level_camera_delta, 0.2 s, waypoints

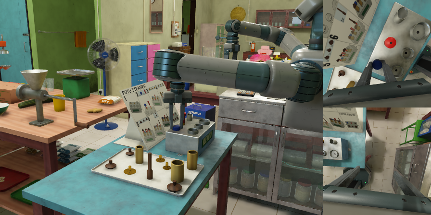R 398 230 1650, 0 100 0, 53 0 85, 128. L 76 435 1273, 0 100 0, 99 0 10, 35. Base. Camera 550, 0 26 97, 100 -2 0

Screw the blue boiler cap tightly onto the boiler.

R500500500500500500500 L500501500500502500515 B500500500
